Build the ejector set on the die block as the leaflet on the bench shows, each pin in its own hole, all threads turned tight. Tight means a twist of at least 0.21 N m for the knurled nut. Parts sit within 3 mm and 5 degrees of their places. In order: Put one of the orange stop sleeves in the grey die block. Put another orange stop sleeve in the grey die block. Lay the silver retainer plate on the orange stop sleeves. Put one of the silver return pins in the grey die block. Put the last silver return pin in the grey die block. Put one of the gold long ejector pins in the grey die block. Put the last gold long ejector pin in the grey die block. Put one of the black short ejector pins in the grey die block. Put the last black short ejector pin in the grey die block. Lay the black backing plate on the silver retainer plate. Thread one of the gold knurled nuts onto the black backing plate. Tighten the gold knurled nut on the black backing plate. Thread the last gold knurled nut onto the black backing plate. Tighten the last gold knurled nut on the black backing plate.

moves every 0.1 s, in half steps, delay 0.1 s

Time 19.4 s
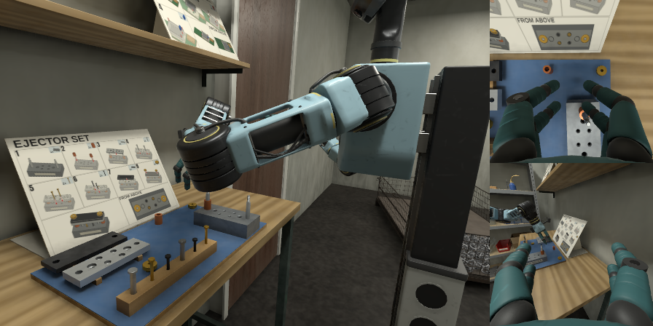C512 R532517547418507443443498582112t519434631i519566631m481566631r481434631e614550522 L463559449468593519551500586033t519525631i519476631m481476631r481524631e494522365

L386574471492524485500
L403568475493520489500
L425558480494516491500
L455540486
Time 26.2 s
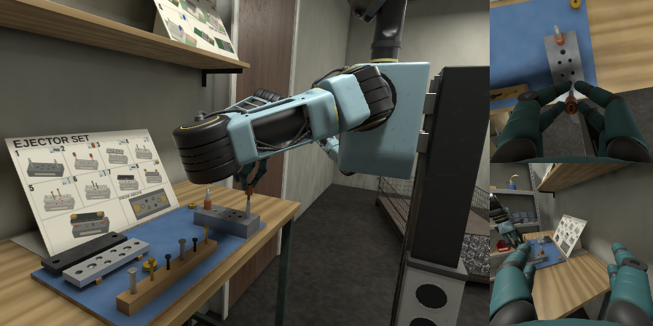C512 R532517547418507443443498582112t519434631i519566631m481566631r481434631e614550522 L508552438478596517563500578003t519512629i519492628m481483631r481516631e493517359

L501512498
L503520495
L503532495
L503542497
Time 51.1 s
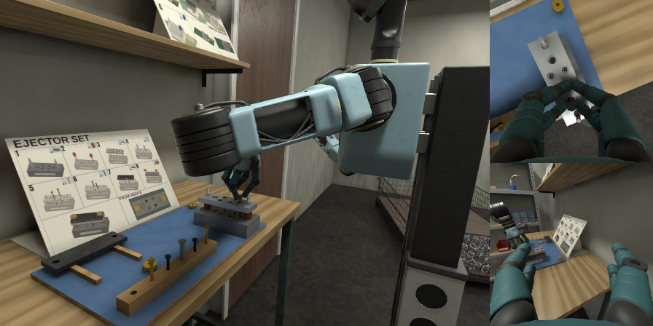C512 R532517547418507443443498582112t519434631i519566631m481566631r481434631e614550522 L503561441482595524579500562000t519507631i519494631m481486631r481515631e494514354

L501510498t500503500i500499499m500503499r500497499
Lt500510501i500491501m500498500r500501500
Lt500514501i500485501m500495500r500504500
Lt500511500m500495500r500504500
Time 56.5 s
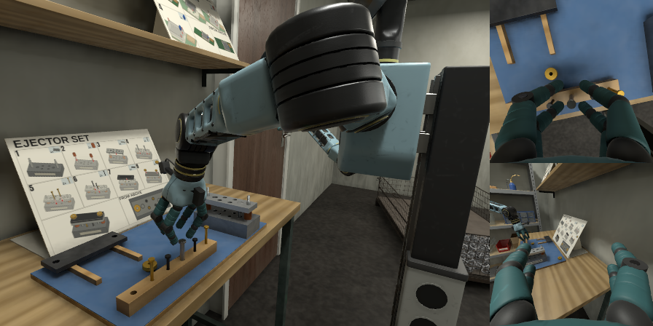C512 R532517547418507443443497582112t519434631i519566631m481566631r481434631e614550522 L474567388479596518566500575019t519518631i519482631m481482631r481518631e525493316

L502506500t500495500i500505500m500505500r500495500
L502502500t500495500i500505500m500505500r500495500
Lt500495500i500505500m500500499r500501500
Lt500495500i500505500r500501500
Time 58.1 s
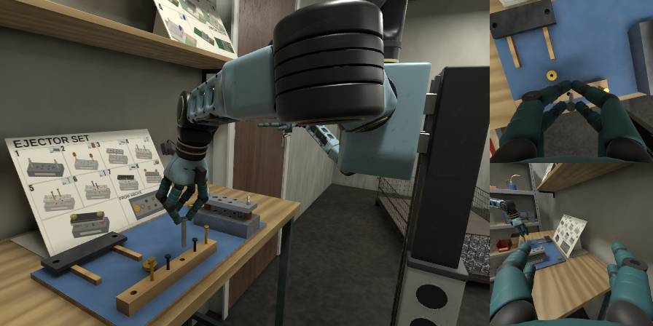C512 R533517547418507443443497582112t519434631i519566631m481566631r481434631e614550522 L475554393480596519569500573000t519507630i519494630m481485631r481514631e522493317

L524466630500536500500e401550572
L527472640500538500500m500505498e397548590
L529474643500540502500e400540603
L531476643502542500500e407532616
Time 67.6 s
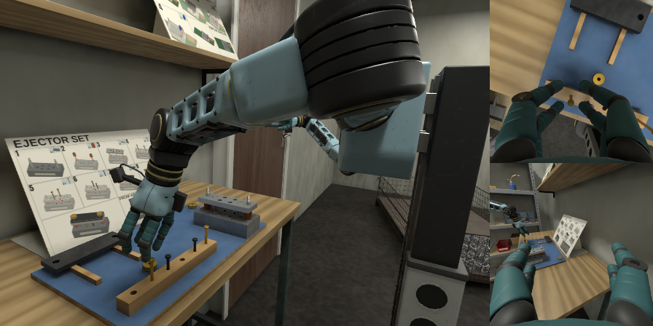C512 R532517547418507443443497582112t519434631i519566631m481566631r481434631e614550522 L463565367471596504515500599021t519519631i519481631m481481631r481519631e531489313

L502518500t500494500m500505500r500495500
Lt500494500i500506500m500505500r500495500
L502506500t500494500i500506500m500505500r500495500
L502502500t500494500i500506500m500505500r500495500
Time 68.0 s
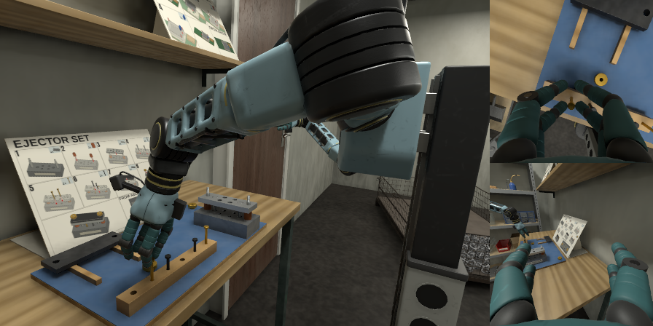C512 R532517547418507443443497582112t519434631i519566631m481566631r481434631e614550522 L463568367471596504515500599006t519511631i519488631m481487631r481513631e530490314

Lt500495500i500506500m500500499r500500499
Lt500498499i500503499m500503499r500496499
Lt500496498i500506497m500509497r500491497
Lt500498498i500505497m500507498r500493498
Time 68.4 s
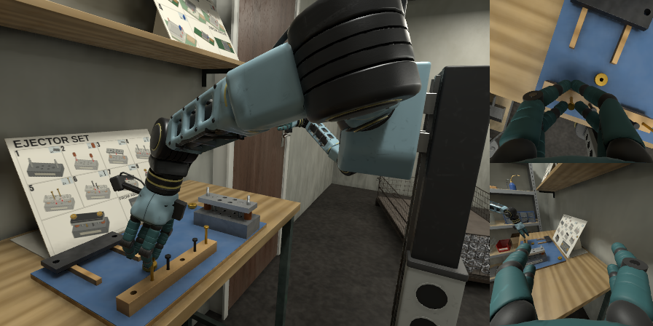C512 R532517547418507443443497582112t519434631i519566631m481566631r481434631e614550522 L463568367471596504515500599000t519506631i519493631m481488631r481512631e530490314

Li500503498m500506498r500494498
L502498500i500503498
L502488500
L502474500
L502450501
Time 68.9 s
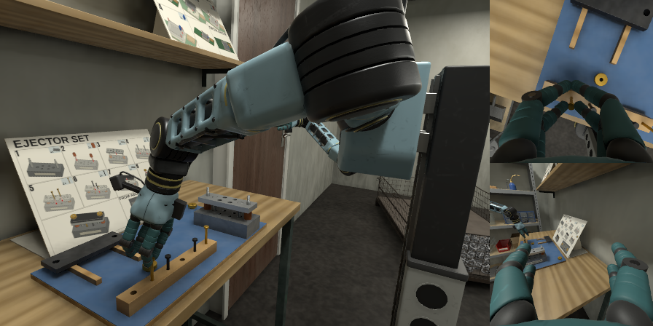C512 R532517547418507443443497582112t519434631i519566631m481566631r481434631e614550522 L463567367471596504515500599000t519506630i519493630m481488631r481512631e530489313

L504428507
L510418524500504500500
L517424545500510500500
L526442578500518500500
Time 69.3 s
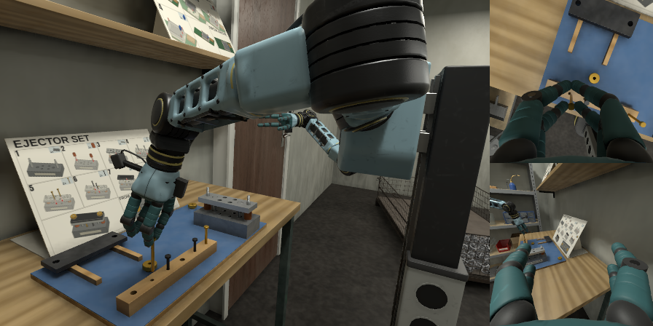C512 R532517547418507443443497582112t519434631i519566631m481566631r481434631e614550522 L464556370471596505517500599000t519506630i519493630m481488631r481512631e531488313

L534462605500524500500
L541476624500528500500
L544482635502530500500
L547484639502532500500
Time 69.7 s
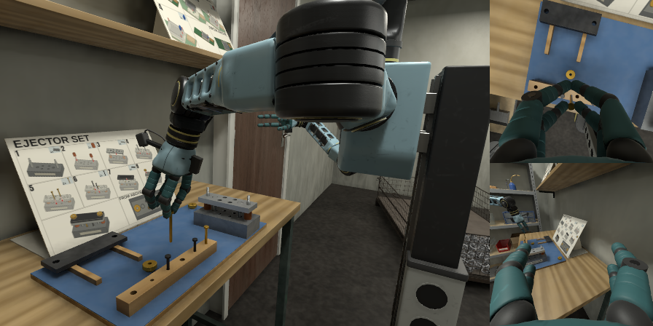C512 R532517547418507443443497582112t519434631i519566631m481566631r481434631e614550522 L470551389472596508530500595000t519506630i519493630m481488631r481512631e522493317

L547486639502532500500
L549486638500532500500
L547486639500532500500e406550595
L549486640500532500500e410540609
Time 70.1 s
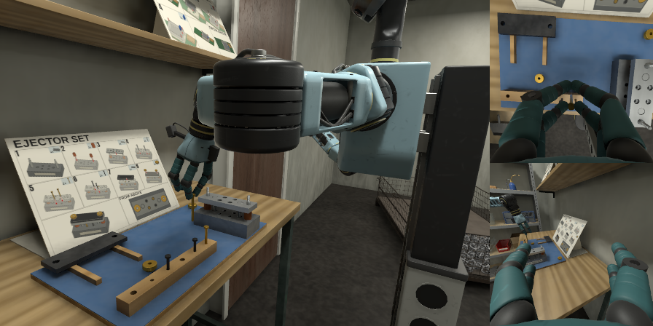C512 R532517547418507443443497582112t519434631i519566631m481566631r481434631e614550522 L476549408474596513545500589000t519506630i519493630m481488631r481512631e511500325

L549486640502532500500
L548488636502532500500
L545490629502530500500
L539496608502526501500
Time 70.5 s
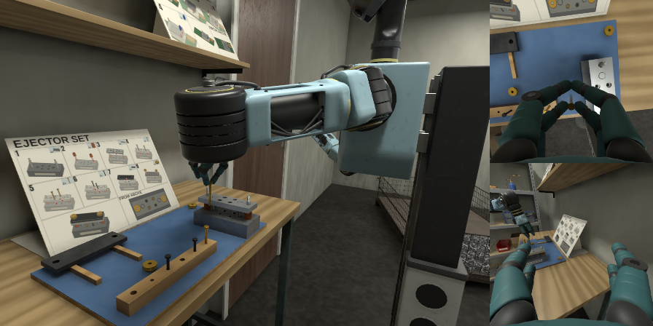C512 R532517547418507443443497582112t519434631i519566631m481566631r481434631e614550522 L483547431477596517560500580000t519506630i519493630m481488631r481512631e497506344

L531500581502520501500
L520504549
L510504524
hold
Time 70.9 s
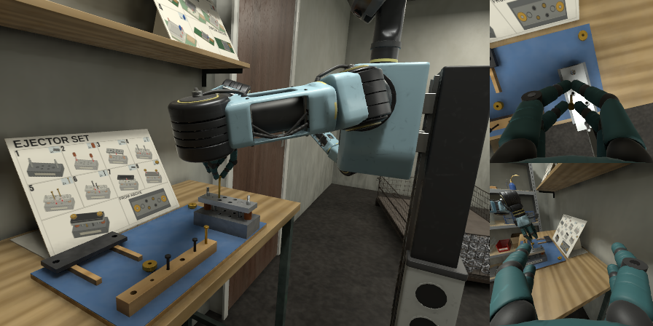C512 R532517547418507443443498582112t519434631i519566631m481566631r481434631e614550522 L488547444478596520568500573000t519506630i519493630m481488631r481512631e491509359

hold
L501500498500500500500
L501500498
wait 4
L501500496
hold
hold
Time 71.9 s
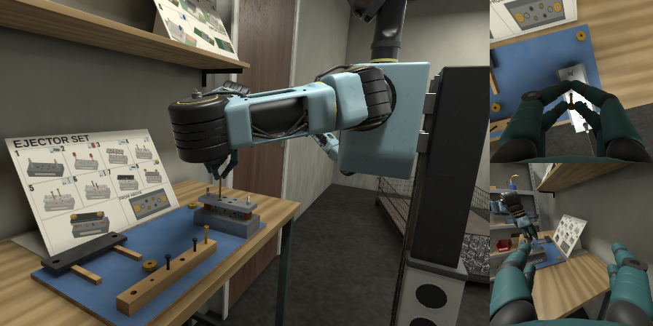C512 R532517547418507443443498582112t519434631i519566631m481566631r481434631e614550522 L488548445479596520568500573000t519506630i519493630m481488631r481512631e491509359

hold
L501498498
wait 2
L501500498
L501504498
L501510498
L501516498
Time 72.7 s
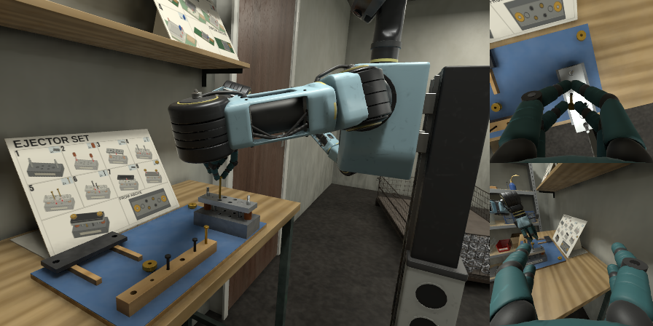C512 R532517547418507443443498582112t519434631i519566631m481566631r481434631e614550522 L488548444479596520568500573000t519506630i519493630m481488631r481512631e491509359

L501524498
L501530498
L501534498
L501538498
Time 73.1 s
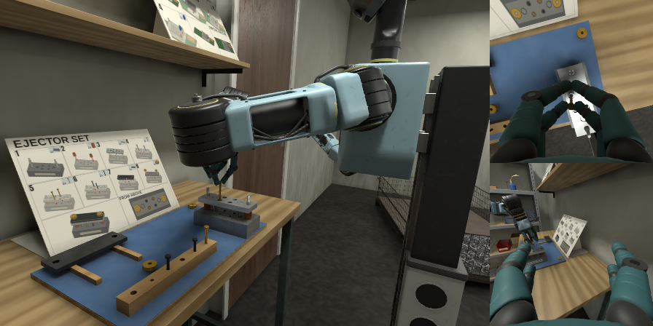C512 R532517547418507443443498582112t519434631i519566631m481566631r481434631e614550522 L488553444479596520568500573000t519506630i519493630m481488631r481512631e492511358

L501538498
L501536498
L501532498
L501530498
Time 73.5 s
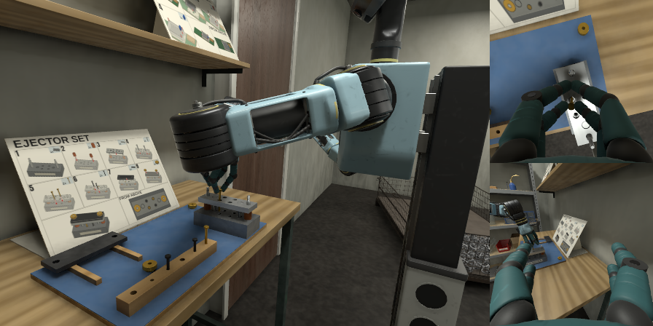C512 R532517547418507443443498582112t519434631i519566631m481566631r481434631e614550522 L488559444479596520568500573000t519506630i519493630m481488631r481512631e493513358

L501526498
L502518500
Lt500501500i500500499m500503499r500497499
Lt500507500i500494500m500499499r500501499
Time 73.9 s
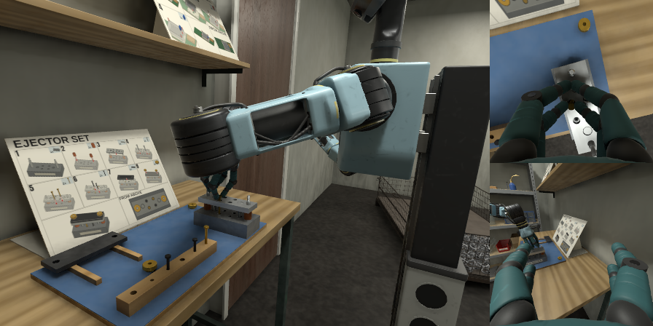C512 R532517547418507443443498582112t519434631i519566631m481566631r481434631e614550522 L488562444479596520568500573000t519506630i519493630m481488631r481512631e493514357

Lt500510501i500491501m500496500r500504500
L501500498t500509501i500491501m500495500r500505500
Lm500496500r500504500
Lt500502500m500498500r500502500
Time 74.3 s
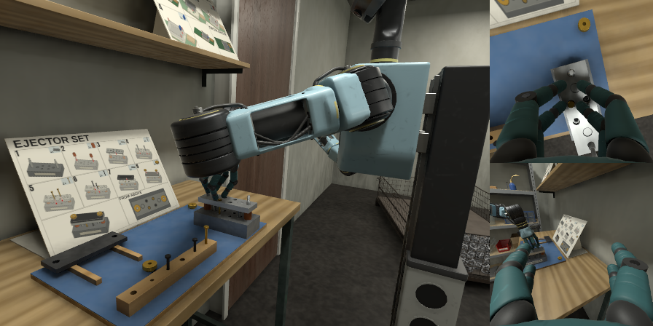C512 R532517547418507443443498582112t519434631i519566631m481566631r481434631e614550522 L488562445479596520568500573015t519516631i519485631m481484631r481516631e493515358

hold
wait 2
L501492496
L500482492t500502500i500498500m500498500r500502500
L499474478500494500500
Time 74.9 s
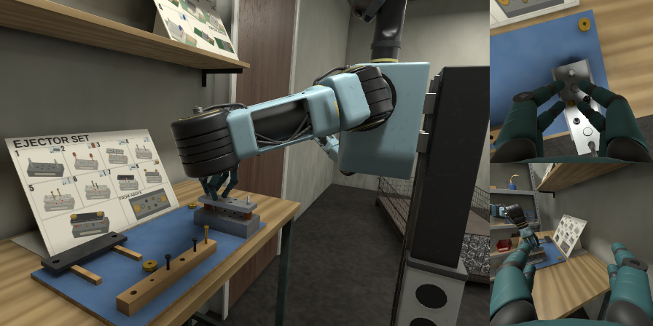C512 R532517547418507443443498582112t519434631i519566631m481566631r481434631e614550522 L488562444479596520568500573018t519517631i519483631m481483631r481517631e493514357

L498472457500488500500
L494480427500480498500
L490492402500474498500
L487504382500468498500
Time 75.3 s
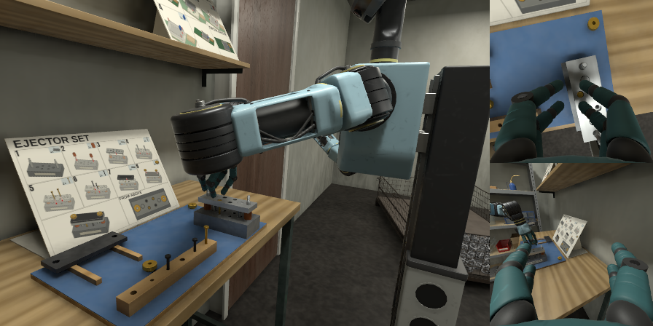C512 R532517547418507443443498582112t519434631i519566631m481566631r481434631e614550522 L487558437478596518563500578022t519519631i519481631m481481631r481519631e494512352

L487512371498466499500
L487518373498466499500
L489520381497466497500
L490520402498472499500
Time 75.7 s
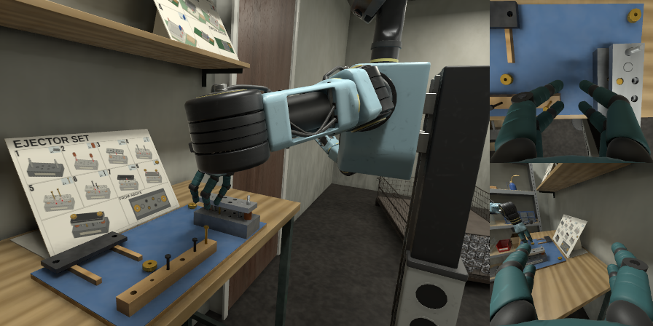C512 R532517547418507443443497582112t519434631i519566631m481566631r481434631e614550522 L484561415475596513545499589022t519519631i519481631m481481631r481519631e505506332

L494518425498478499500
L497514453
L498510476
hold
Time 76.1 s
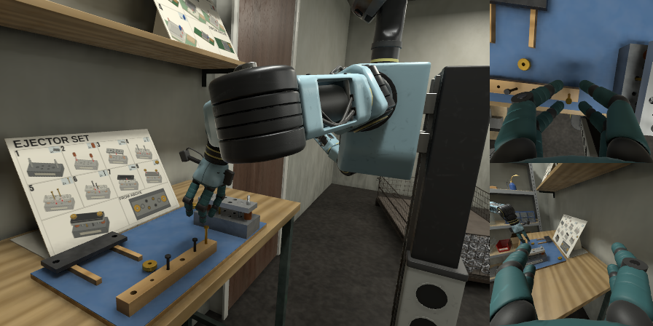C512 R532517547418507443443497582112t519434631i519566631m481566631r481434631e614550522 L483563406475596510537500593022t519519631i519481631m481481631r481519631e511502326

hold
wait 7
L502500501
hold
hold
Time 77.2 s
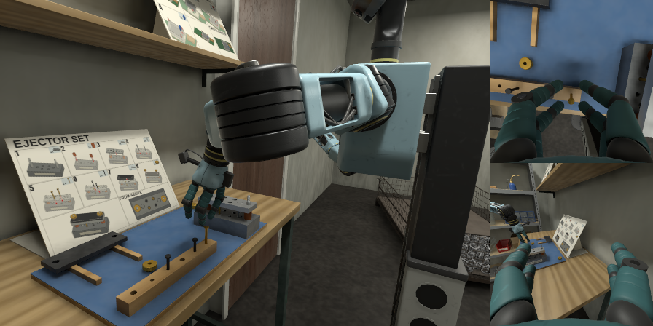C512 R532517547418507443443497582112t519434631i519566631m481566631r481434631e614550522 L483563405475596510536500593022t519519631i519481631m481481631r481519631e511502325

hold
L502502500
L500508500
L500518500
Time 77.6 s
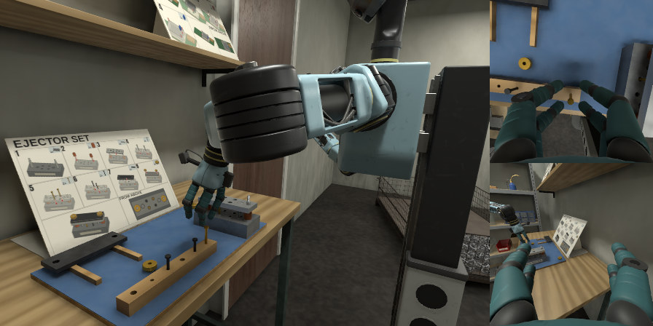C512 R532517547418507443443497582112t519434631i519566631m481566631r481434631e614550522 L483564405475596510536500593022t519519631i519481631m481481631r481519631e511502325

L500524500t500495500i500505500m500506500r500494500
L500524498
L501518498t500495500i500505500r500494500
L501512498t500495500i500505500m500506500r500494500
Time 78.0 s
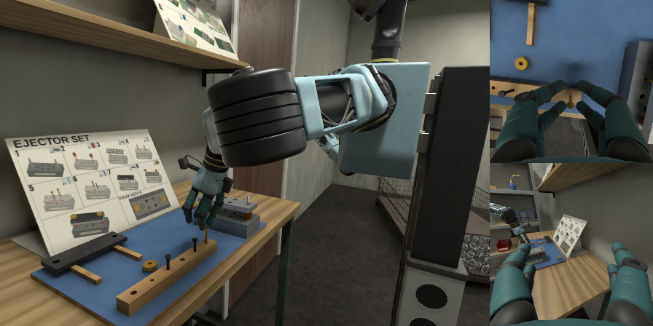C512 R532517547418507443443497582112t519434631i519566631m481566631r481434631e614550522 L483567406475596510536500593014t519515631i519485631m481485631r481515631e511503326

Lt500495500i500505500m500506500r500494500
Lt500495500i500505500m500501500r500499500
Lt500495500i500505500
Lt500495500i500505500m500500499
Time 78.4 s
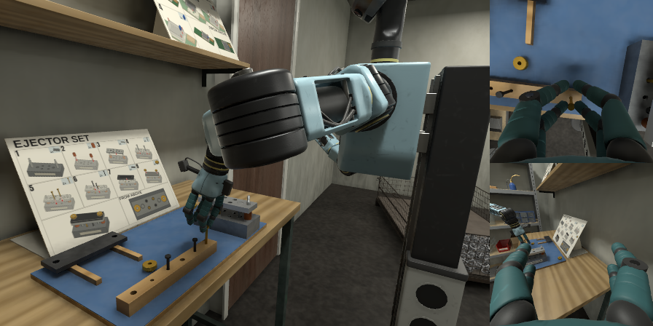C512 R532517547418507443443497582112t519434631i519566631m481566631r481434631e614550522 L483568405475596510536500593001t519508631i519491631m481487632r481513632e511504326

Lt500496500i500505500r500499499
Lt500498498i500504498m500507497r500493497
Lt500495497i500508496m500512496r500488496
L502496500t500498499i500504498m500507498r500493498
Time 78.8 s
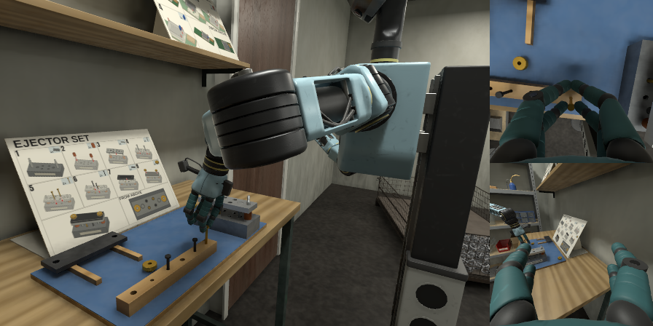C512 R532517547418507443443497582112t519434631i519566631m481566631r481434631e614550522 L483569405475596510536500593000t519506631i519493631m481488631r481511631e511504326

L502490500t500498499i500503498
L502478500
L502456500
L502434501
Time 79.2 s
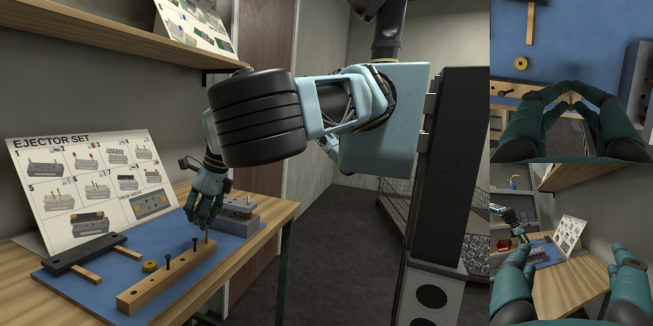C512 R532517547418507443443497582112t519434631i519566631m481566631r481434631e614550522 L483567405475596510536500593000t519506631i519493631m481488631r481512632e511503326

L508422515500506500500
L515420533500512500500
L526430562500522500500
L533444584500532500500e441520568
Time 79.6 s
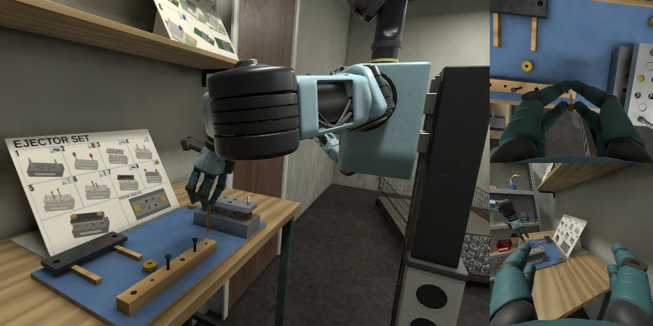C512 R532517547418507443443497582112t519434631i519566631m481566631r481434631e614550522 L484555409475596511540500592000t519506631i519493630m481488631r481512632e510502326

L541456605500540500500e430522590
L546464616500544500500
L549468624500546500500
L551472623500546500500
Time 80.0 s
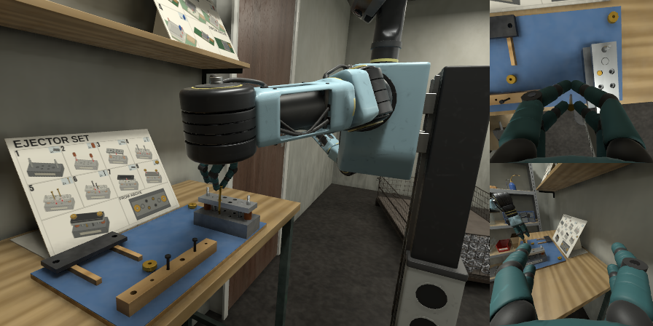C512 R532517547418507443443497582112t519434631i519566631m481566631r481434631e614550522 L490548425478596515558500581000t519506631i519493630m481488631r481512632e500505339

L546480612500542500500
L542492595502536500500
L531504568502526500500
L521514542502518500500t500499499
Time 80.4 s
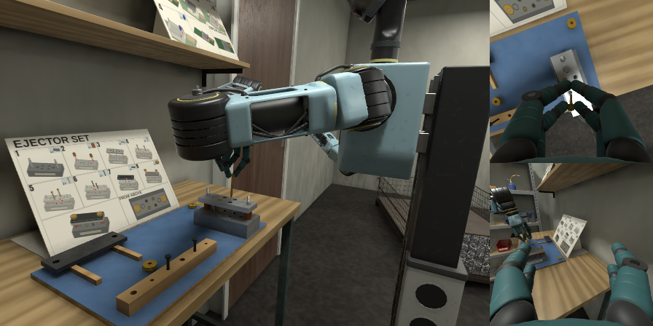C512 R532517547418507443443498582112t519434631i519566631m481566631r481434631e614550522 L497545443482597519575500566000t519506631i519493630m481488631r481512632e491508358

L511516520
L504512507i500503499
L502506501t500498500
hold
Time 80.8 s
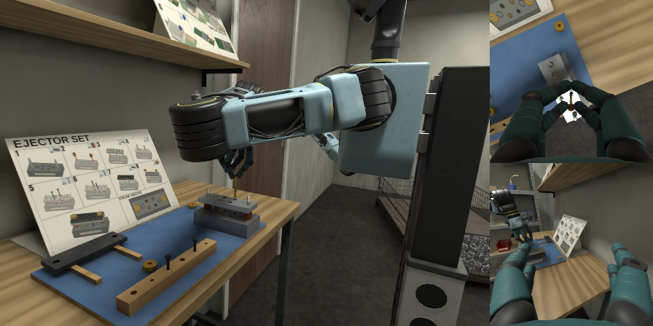C512 R532517547418507443443498582112t519434631i519566631m481566631r481434631e614550522 L499547448484596521579500562000t519507630i519493630m481488631r481512632e490510363

hold
Lt500498499
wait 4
L501500496
hold
hold
hold
L500498498
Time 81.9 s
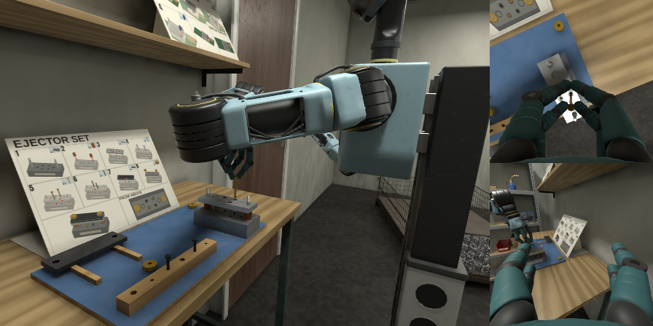C512 R532517547418507443443498582112t519434631i519566631m481566631r481434631e614550522 L499548447484596521579500562000t519506631i519493631m481488631r481512632e490510363

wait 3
L501500498
L501504498
L502510500
L500516500
